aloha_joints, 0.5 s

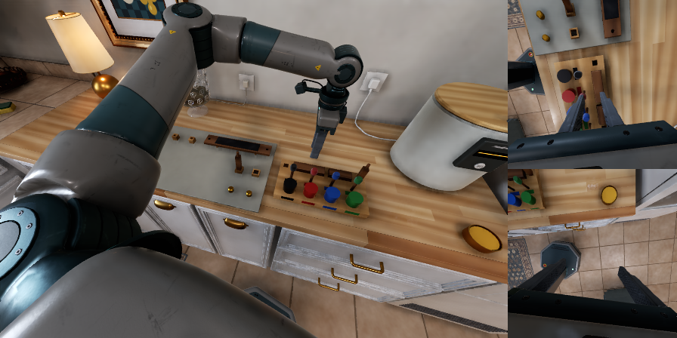R joints 158 78 -130 129 -64 103 -130, 370 -426 1226, 0 0 -100, 0 -100 0, 128. L joints 103 25 -103 99 -80 81 -4, 606 83 1076, 1 0 -100, 97 25 1, 38. Torso joints 784. Base. Head 30 50. Camera 122 36 1505, 56 32 -77, 50 -87 0
[1.798, 0.439, -1.794, 1.727, -1.399, 1.407, -0.062, 0.29, 2.758, 1.358, -2.277, 2.256, -1.108, 1.793, -2.275, 1.00, 0.784, 0.000, 0.000, 0.000, 0.523, 0.870]

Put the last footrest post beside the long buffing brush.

[1.843, 0.772, -1.832, 1.985, -1.425, 1.428, -0.136, 0.29, 2.758, 1.359, -2.277, 2.255, -1.110, 1.795, -2.276, 1.00, 0.784, 0.000, 0.000, 0.000, 0.522, 0.870]
